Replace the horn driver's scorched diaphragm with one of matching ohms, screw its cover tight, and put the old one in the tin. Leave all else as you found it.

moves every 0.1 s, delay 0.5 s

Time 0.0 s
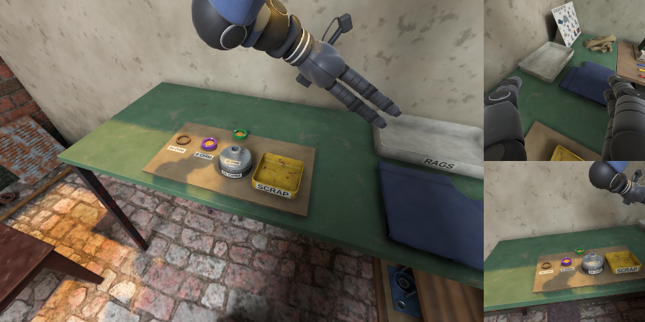C545 R568554360587550506506501400152t500408677i515590678m485590678e539430299

R499499499
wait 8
R498499499501500501500t500501500i500499500m500499500
R493500499507502505500t500509500i500491500m500491500e503495492
R487503499513505511500t500512500i500488500m500488500e516492487
R480505499521510518500t500511500i500489500m500489500e540490488
R476508500526514524500t500509499i500490499m500490499e561492491
R473510501528517527500t500507499i500489499m500489499e570495492
R471511501527518529500t500506500i500489500m500489500e573501494
R469511500525521530500t500506500i500488500m500488500
R469511500523523530500t500507500i500488500m500488500
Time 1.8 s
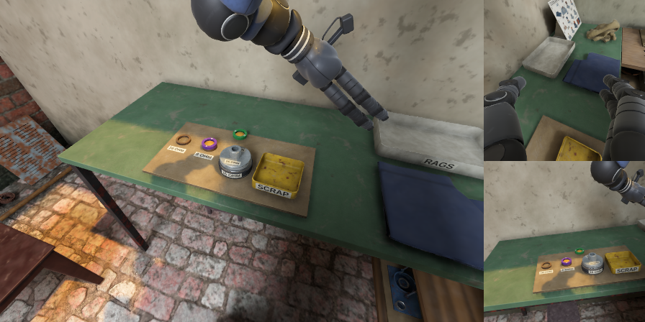C545 R564556360579560509497519402137t500420677i515579679m485579679e547427295

R469512501521525531500t500508500i500488500m500488500
R468513501519526532500t500508500i500488500m500488500e567519505
R467513501517528533500t500509500i500488499m500488499e561522507
R465513500514530533500t500509500i500488495m500488495e555526512
R463515501510533532500t500509500i500488489m500488489e545528518
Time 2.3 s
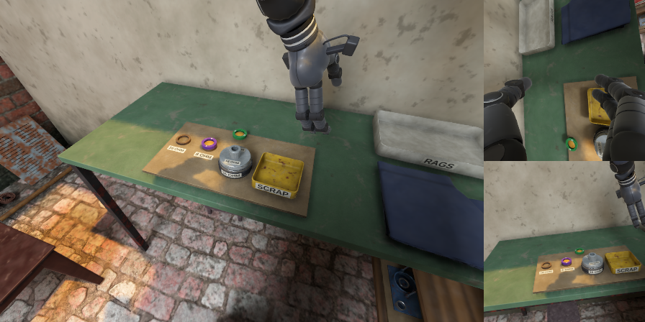C545 R548563362548585522448548429109t500430677i515562678m485562678e581427292

R461516502506536531500t500509500i500486483m500486483e533527522
R459517503501538528500t500509500i500493490m500493490e516524529
R457518503496540524500t500512493i500497493m500497493e502522534
R455519503491542520500t500512488i500499497m500499497e486521539
R454521504486544515500t500512485e476521544
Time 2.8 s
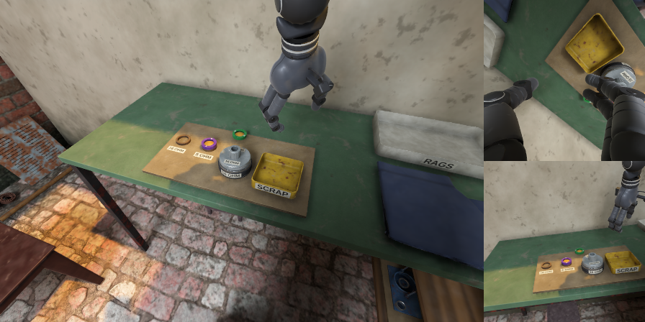C545 R529571363511594533403518482078t500443677i515543673m485543673e607437297

R455520504483544510500t500511491i500497498m500497498e467521546
R457520504482542505500t500499502i500499500m500499500e462523546
R465516503485534501500t500500499e466521538
R475511502489525499500t500502498i500498500m500498500e474518528
R486505500493514499500t500510495i500493498m500493498e486512516
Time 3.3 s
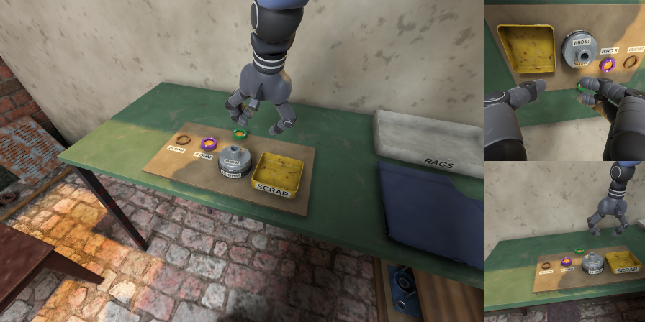C545 R507581365496597523418484554051t500460666i515534660m485534660e602447315

Rt500501497i500501500m500501500
Rt500499497
Rt500496498
hold
hold
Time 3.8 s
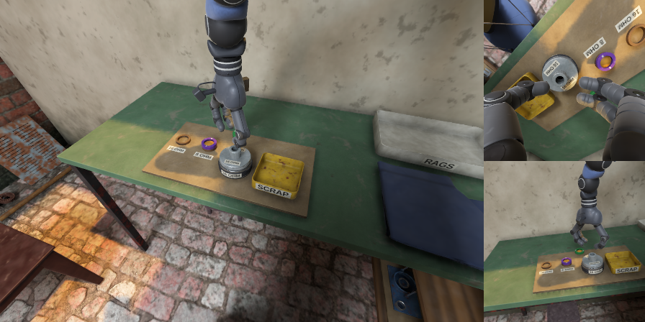C545 R492589366500600500459500591042t500466661i515531660m485531660e586455331

hold
R498499499
hold
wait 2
R506500497
R512503495
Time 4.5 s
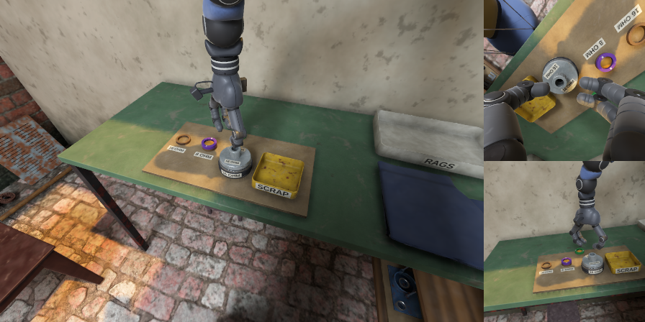C545 R492589366500600500459500591046t500465658i515533660m485533660e586455331

R512513495
R506524497e502512512
R501525499e497512513
R499518499
R499508498
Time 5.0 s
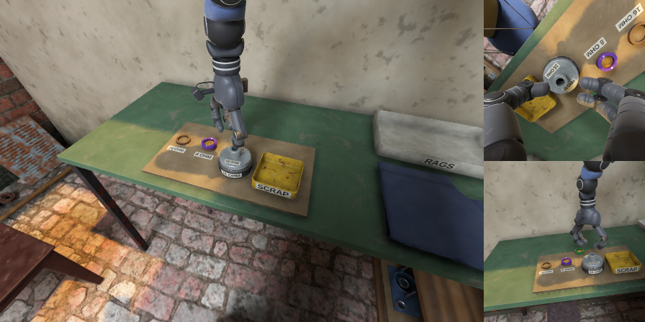C545 R494590365500600500459500591046t500465658i515533660m485533660e589456331

hold
hold
hold
R498505500t500503500i500497500m500497500
R498511500
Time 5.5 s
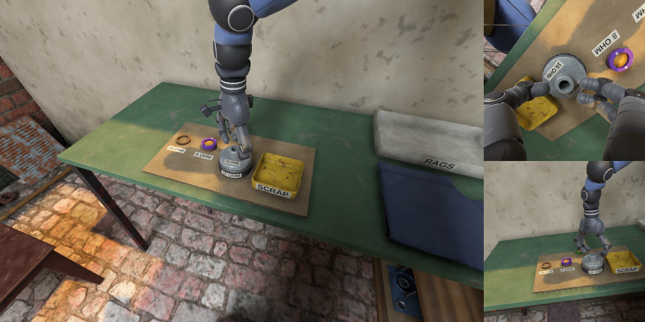C545 R496600365500600500459500591046t500465658i515533660m485533660e588461336

R498512500t500503500i500497500m500497500
R498510499t500502500i500499500m500499500
Rt500504499i500499499m500499499
R499501499t500501500i500499500m500499500
hold
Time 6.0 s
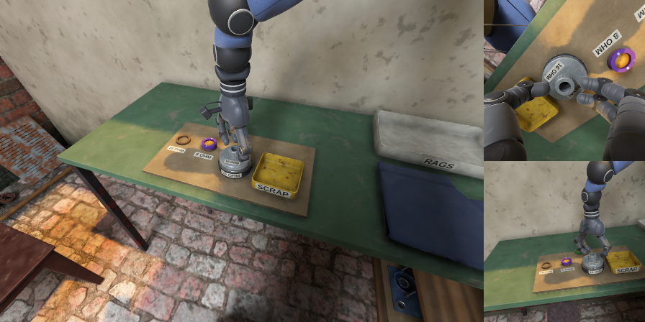C545 R495602365500600500459500591042t500467658i515532660m485532660e588462337

hold
Rt500504500i500496500m500496500
Ri500495500m500495500
Rt500504500
Rt500498500i500496500m500496500
Ri500496500m500496500
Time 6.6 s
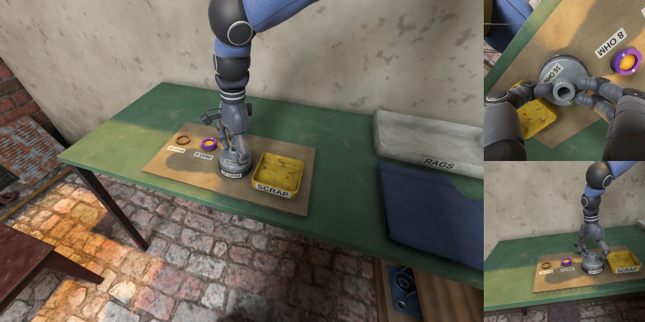C545 R495605365500600500459500591038t500469658i515530660m485530660e587464339

Ri500496500m500496500
Ri500496500m500496500
Ri500496500m500496500
Ri500496500m500501500
Rt500503500i500501500m500499500
Rt500510497i500495498m500494498
Rt500516493i500490495m500488495
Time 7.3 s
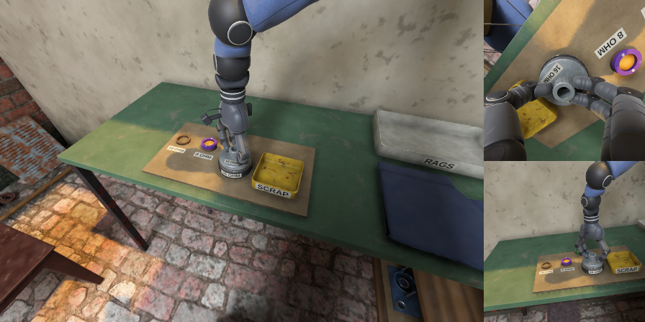C545 R495605365500600500459500591029t500470658i515520660m485521660e587464339

Ri500489495
Rt500514493i500488494m500487494
R499500499500498500500t500516493i500486494m500486494
R499503499500492500500e497500500
R500504499500482499500t500517492i500485493m500485493
R500504498499471499500t500519491i500484492m500484492
R500503499499462499500t500520490i500483492m500483492e494496498
R500502499499455500500e492492495
R500502499499452500500
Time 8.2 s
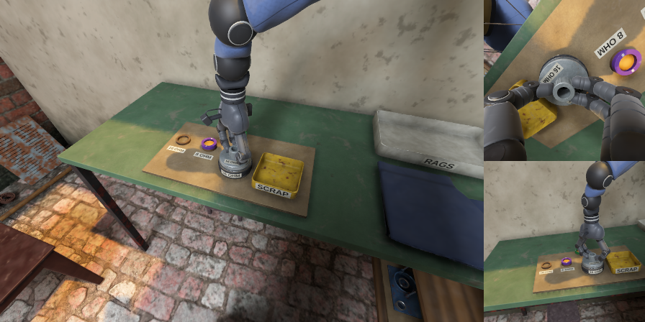C545 R495605365499600501457499590025t500473658i515520660m485521660e587463338

R500501499500451499500e490491495
R500500499500450499500
R499500499500449499500e487489493
R499499500500448499500
R499499500500448499500e486489492
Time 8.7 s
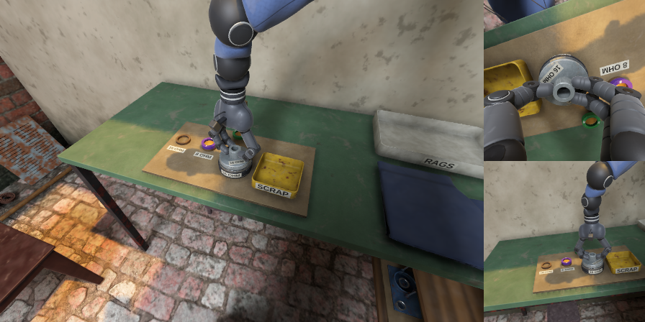C545 R495605365499600501412499548024t500474658i515520660m485521660e585459336

R499499500500448499500
R499499500500448499500e486489492
R499499500501448500500
R499499500501448500500e485489491
R499500500501448500500
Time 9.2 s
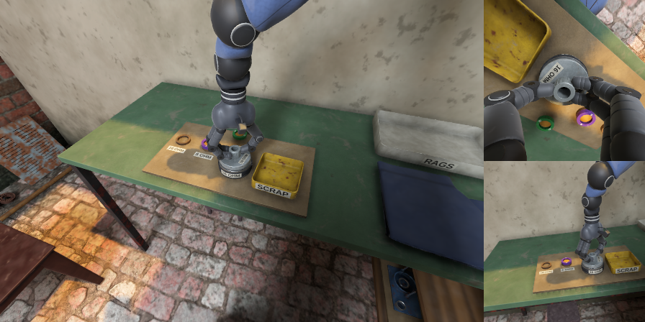C545 R495605365499600500408499460024t500474658i515520660m485521660e580454331

R498500499501448499500e483490491
R498500499501448500500
R498500499501448500500e484490491
R499500499501448501500
R498500499501448501500e485491490
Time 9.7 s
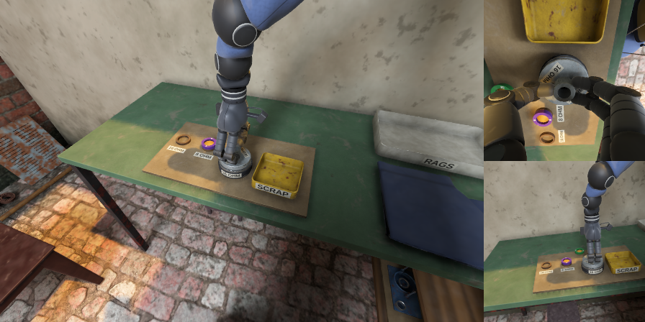C545 R495605365499600499477499403024t500474658i515520660m485521661e574448327

R498500499501448501500
R498500499501448501500
R498500499501447501500e486492492
R498500499501447501500
R499500498501448501500t500518491i500482491m500482490e486493491
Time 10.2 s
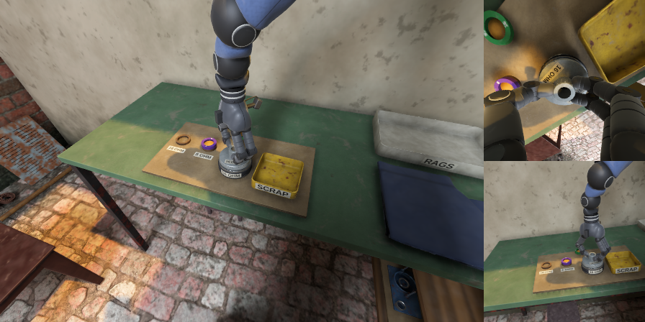C545 R496605365500600499565499424024t500474658i515520660m485521661e566443321

R499500498500448501500
R499500498500448501500e487495492
R499500498499448502500e486495492
R499500498499449501500
R499500498499450501500e495500499
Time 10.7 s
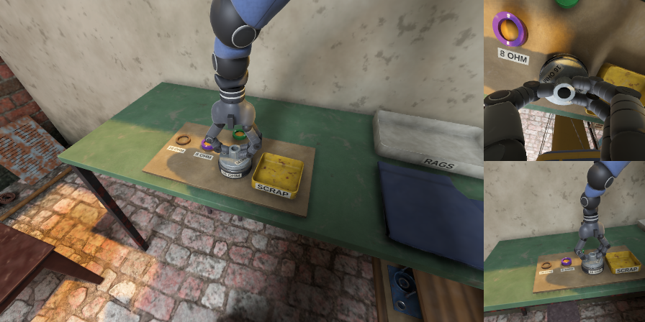C545 R496605365501600500600499508024t500474658i515520660m485521661e558438316

R499500498499451501500e502502503
R499500498499451501500e504503504
R499500498499465501500
R499500498499484500500
hold
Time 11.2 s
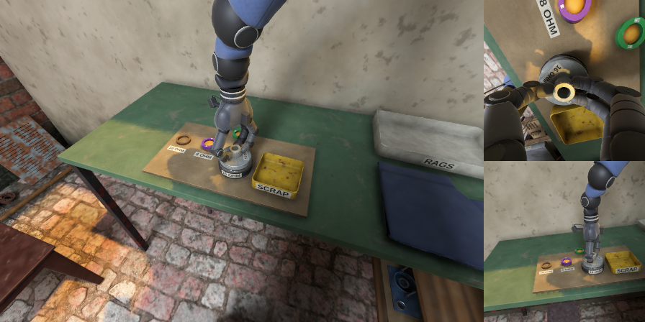C545 R496604365501600501554499584024t500474658i515520660m485521660e550435310

hold
R499499499500500500500
hold
hold
hold
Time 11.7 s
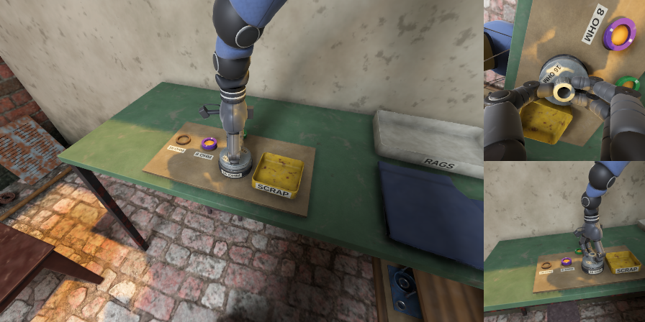C545 R495604365500600501498499600024t500474658i515520660m485521660e550435310

R499499499499501500500t500514494i500487494m500486493e507505508
R500500499498502500500t500505498i500495498m500495498e514507512
R500500499498504500500t500499500i500501500m500501500e516509514
R500500499499508500500t500498500i500502500m500502500
R500500499499523500500t500497500i500504500m500504500
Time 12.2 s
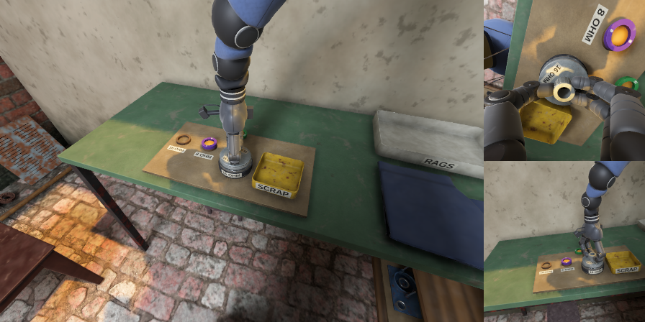C545 R495604365500600502498498600024t500474658i515520660m485521660e550435310

R499500499500539500500t500496500i500505500m500504500e524513519
R499500499500548500500t500494501i500509500m500508500e547528535
R499499499500550500500t500496500m500506500e564545549
R500499500500550500500t500499500i500504500e558549547
R500499500500549499500t500502499
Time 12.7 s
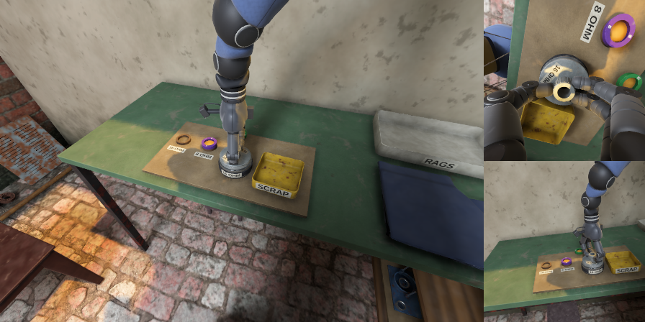C545 R496604365500600500515500599029t500471659i515522661m485523661e557437314

R498499498500549499500
R496498497500550499500m500500499
R498499498500551499500e509513510
R500499500500551499500
R499499499500550500500e508512508
